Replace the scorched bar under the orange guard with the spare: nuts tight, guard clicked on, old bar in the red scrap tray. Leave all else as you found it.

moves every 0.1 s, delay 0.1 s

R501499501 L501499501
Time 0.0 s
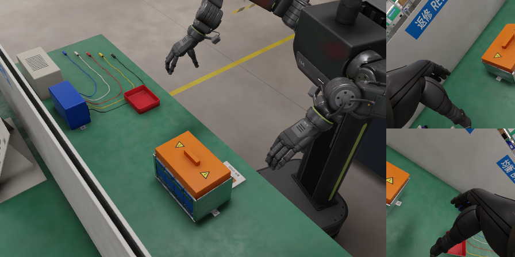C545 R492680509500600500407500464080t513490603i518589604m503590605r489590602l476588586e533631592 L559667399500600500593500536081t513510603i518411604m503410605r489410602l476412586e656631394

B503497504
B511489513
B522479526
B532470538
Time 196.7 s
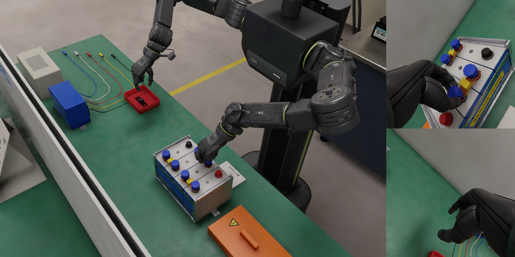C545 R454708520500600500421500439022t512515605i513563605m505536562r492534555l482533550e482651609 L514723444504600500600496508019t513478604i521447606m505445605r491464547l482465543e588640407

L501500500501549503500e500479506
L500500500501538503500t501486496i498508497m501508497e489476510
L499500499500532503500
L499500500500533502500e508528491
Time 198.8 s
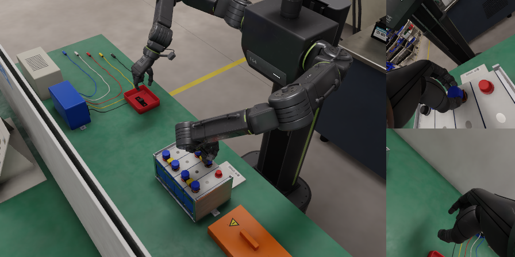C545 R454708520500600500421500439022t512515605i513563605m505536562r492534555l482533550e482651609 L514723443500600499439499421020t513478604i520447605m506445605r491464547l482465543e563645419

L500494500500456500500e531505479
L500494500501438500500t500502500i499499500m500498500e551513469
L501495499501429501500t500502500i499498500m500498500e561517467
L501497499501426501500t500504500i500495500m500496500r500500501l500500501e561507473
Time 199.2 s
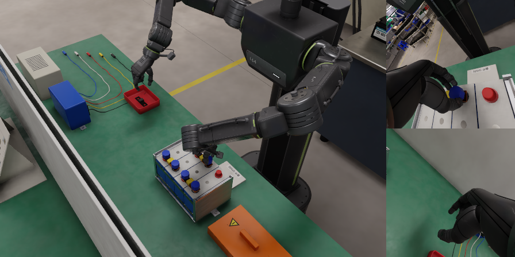C545 R454708520500600500421500439022t512515605i513563605m505536562r492534555l482533550e482651609 L514722444501600498480498402024t513481605i520444606m506443605r491464547l482465543e575648411

L501498499501425501500i500493500r500500503l501502502e557498480
L501498500501427501500t500501500i500495500r500501503l501502503e546486488
L500498501501429502500i500498500m500498501r500501505l501502503e530470497
L500497502501441503500l500501504
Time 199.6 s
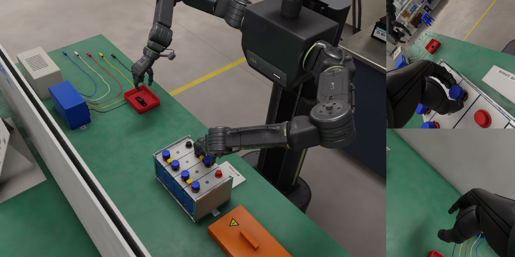C545 R454708520500600500421500439022t512515605i513563605m505536562r492534555l482533550e482651609 L514722443502600498557497418032t513484605i520438606m506440605r491465550l482467545e590644406

L500496503502455503500t499500500r500501504l500500504
L502496503502467502500m499500500e484453519
L503498503502473501500r500500502e492477510
L503499503502475500500
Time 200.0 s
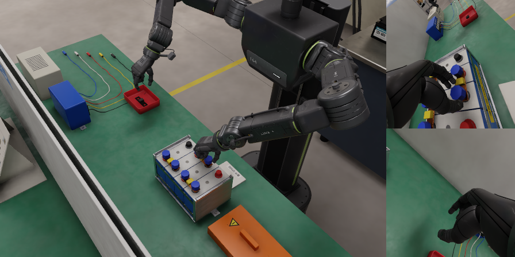C545 R454708520500600500421500439022t512515605i513563605m505536562r492534555l482533550e482651609 L513721443501600499590499456032t513483605i520438606m505438606r491466555l482467550e587630411

L502500502501474500500e518533485
L501500500500462500500
L500499498499447501500
L499497497499434502500
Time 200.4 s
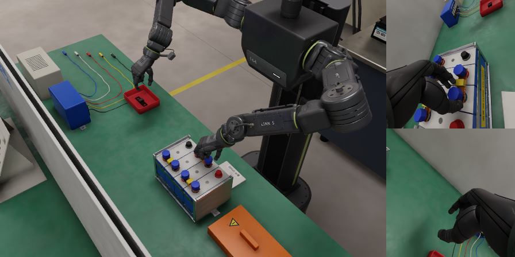C545 R454708520500600500421500439022t512515605i513563605m505536562r492534555l482533550e482651609 L514722444503600501599497486032t512483605i520438606m505438606r491466555l482467550e592641406

L498496498499427503500e470524503
L498497499499425503500e447503516
L499498501499425502500e432480529
L500499501498425501500e424461544
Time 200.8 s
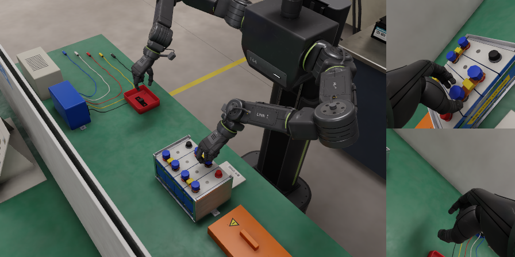C545 R454708520500600500421500439022t512515605i513563605m505536562r492534555l482533550e482651608 L514721443501600502581498559032t512483605i520438606m505438606r491466555l482467550e580645409

L501498500498424500500e425452557
L502498499497424500500e433454562
L502499499497424500500e444464561
L502501499498424499500e452474560
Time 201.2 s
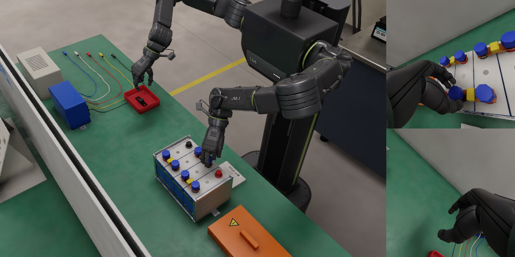C545 R454708520500600500421500439022t512515605i513563605m505536562r492534555l482533550e482651609 L514722443500600502513498599032t512483605i520438606m505438606r491466555l482467550e559632426

L502502500499425499500e461484553
L500501501499442500500
L499500501499464501500
hold
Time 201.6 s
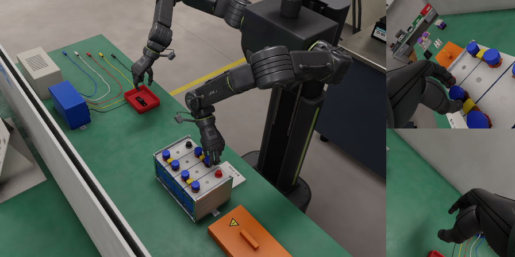C545 R454708520500600500421500439022t512515605i513563605m505536562r492534555l482533550e482651608 L514722443500600500443500582032t512483605i520438606m505438606r491466555l482467550e549628439

hold
hold
hold
Lt500498500i500503500m500502500
